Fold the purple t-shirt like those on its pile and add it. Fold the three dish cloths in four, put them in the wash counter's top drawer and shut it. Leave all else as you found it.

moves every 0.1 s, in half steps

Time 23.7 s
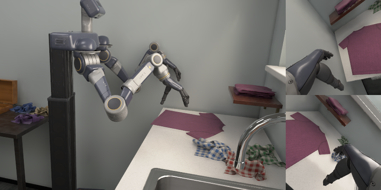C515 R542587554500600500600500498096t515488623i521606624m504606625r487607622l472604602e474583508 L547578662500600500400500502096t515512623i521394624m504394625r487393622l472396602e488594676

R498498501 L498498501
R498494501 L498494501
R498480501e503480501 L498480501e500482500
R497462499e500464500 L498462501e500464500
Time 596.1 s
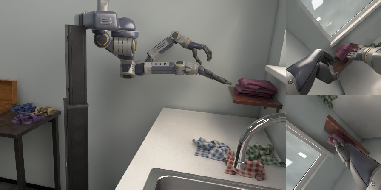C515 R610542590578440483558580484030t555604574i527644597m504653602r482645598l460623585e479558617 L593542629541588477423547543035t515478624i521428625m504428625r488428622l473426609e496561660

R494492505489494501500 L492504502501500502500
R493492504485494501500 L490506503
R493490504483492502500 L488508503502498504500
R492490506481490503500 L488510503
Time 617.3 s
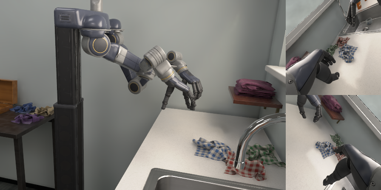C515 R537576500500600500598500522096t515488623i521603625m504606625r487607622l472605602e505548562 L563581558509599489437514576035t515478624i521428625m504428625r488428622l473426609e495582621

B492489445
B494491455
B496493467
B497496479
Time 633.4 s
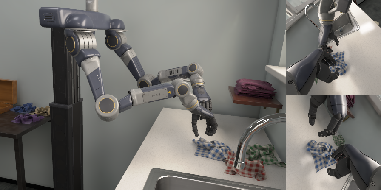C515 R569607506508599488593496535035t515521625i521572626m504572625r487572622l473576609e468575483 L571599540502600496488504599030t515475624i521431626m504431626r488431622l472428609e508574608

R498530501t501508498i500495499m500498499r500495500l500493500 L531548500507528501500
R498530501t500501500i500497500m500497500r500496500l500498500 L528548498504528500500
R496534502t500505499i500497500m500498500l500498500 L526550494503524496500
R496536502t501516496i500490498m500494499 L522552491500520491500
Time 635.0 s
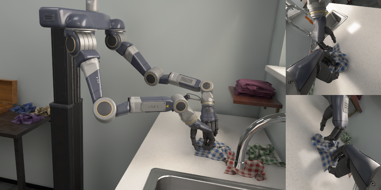C515 R569622506508599488593496535025t515527624i521567625m504567625r487568622l472570609e465579487 L581620535510599496516503599030t515475624i521431626m504431626r488431622l472428609e517563600

hold
hold
hold
R498506501 L498504505499500498500
R496512502 L498514505498500496500
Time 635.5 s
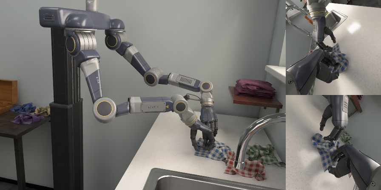C515 R569623506508599488593496535025t515527624i521567625m504567625r487568622l472570609e465579487 L581621536510599495516503599030t515475624i521431626m504431626r488431622l472428609e517563600

R497516504 L499520507498500496500
R499516503 L497522508498502496500
R498516501500498500500 L497520508498500496500
R498512501 L496518506
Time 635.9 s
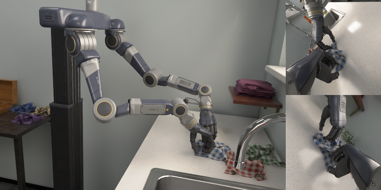C515 R569627507508599488593497536025t515527624i521567625m504567625r487568622l472570609e465579488 L581626537513599494516504599030t515475624i521431626m504431626r488431622l472428609e516565601

R498506501 L497508504499500498500
hold
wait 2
R498500501
R498502501
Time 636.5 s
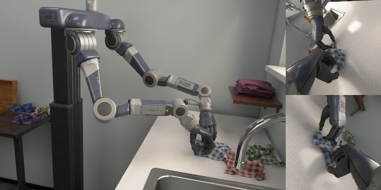C515 R569628507508599488593496536025t515527624i521567625m504567625r487568622l472570609e465579488 L581627537513599494516504599030t515475624i521431626m504431626r488431622l472428609e515565601

R498504501
R498506501
hold
Rt500500501i500500501
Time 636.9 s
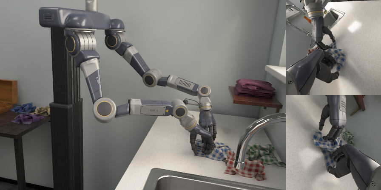C515 R569628507508599488593496536026t515526624i521567625m504567625r487568622l472570609e465579488 L581627537513599494516504599030t515475624i521431626m504431626r488431622l472428609e515565601

hold
Rt500503500i499500500m500499500r500495500l500494500
R497508499t501508498i499496499m500497499r500494500l500493500
Rt501506498i500497499
Rt501502500i500499500m500499500
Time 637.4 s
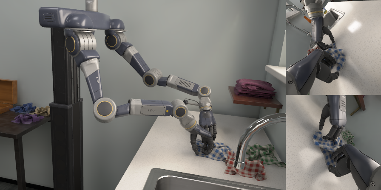C515 R570628506508599488593496536018t515532623i521565625m504565624r487562622l472564610e465579488 L581627537513599494516504599030t515475624i521431626m504431626r488431622l472428609e516565601

Rt501503500i500499500m500499500 Lt500496501i500506500m500506500r500506500l500505500
Rt502515496i500493498m500496499
Rt503528488i500485495m500491497r500499500l500499500 Lt500495500i500506500m500506500r500506500l500505500
Rt504530484i499482493m500490496r500498500l500498500 Lt500494500i500506500m500506500r500506500l500505500
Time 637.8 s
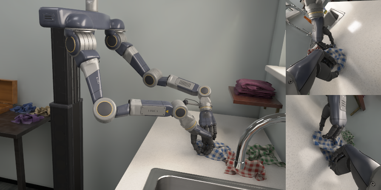C515 R570629506508599488593496536000t517546619i521557623m504560623r487561622l472563609e465579488 L581627537513599494516504599020t515472625i521436626m504436626r488436622l472433609e516565601

Rt503521489i499487495m500492498r500497500l500497500 Lt500494500i500506500m500506500r500506500l500506500
Rt503516491i499486495m500495499r500497500 Lt500494500i500506500m500506500r500506500l500506500
Rt504516492i500485495m500495499r500497500l500497500 Lt500494499i500506499m500506499r500506500l500506500
Rt504517491i500483494m501495499r500496500l500497500 Lt500494499i500506499m500506499r500506500l500506500
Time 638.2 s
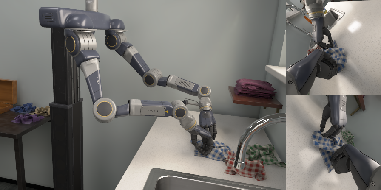C515 R570629506509599489593496536000t516552617i521557623m504554622r487558622l472560609e465579488 L581627537513599494516504599006t515464625i521444626m504444626r488444622l472440610e515565601

Rt499488507i500501502m500501503r500495500l500494500 Lt500495500i500506500m500506500r500506499l500506500
Rt499489507i499500502m500500503r500494500l500494500 Lt500496500m500505500r500506499l500506500
Rt499492505i499499501m500499502r500494500l501494500 Lt500496500i500505499m500505500r500505500l501506500
Rt500499502i500497500m500496500r500494500l501494500 Lt500494500i500505499m500504500l501505500
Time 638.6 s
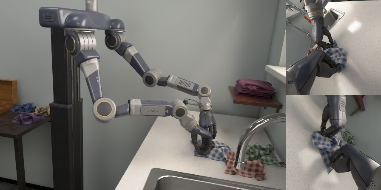C515 R570628507509599489593496536000t515542624i521556625m504554625r487551622l472553610e465579488 L581627537513599494516504599000t515460625i521449626m504451626r488451622l472448610e515565601

R498500501500500500500t500503501i500496500m500495500 Lt500494500
Rt500504500m500495500 Lt500493499
Rt501505500i500496500m500495500 Lt501493497i500504498m500503498
Ri500495499 Lt501491497i500506498
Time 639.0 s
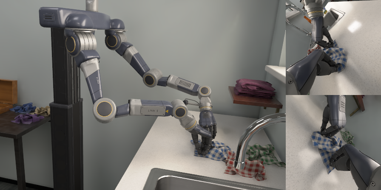C515 R570628507509599489593495536000t514543625i521554626m504550626r487547622l473549610e465580488 L581627537513599494516504599000t514459626i521450625m504452626r488453622l473451610e516565601

Ri500494499 Lt501491497
Rt501506498 Lt501488497i499506498m501503499
R496496500t502522492i499489496m501493496 L497494504500496500500t503476491i498512495m501506497
R494488496501502502500t505536482i498482491m501489493 L494486505501490502500t505462482i496519491m501510495
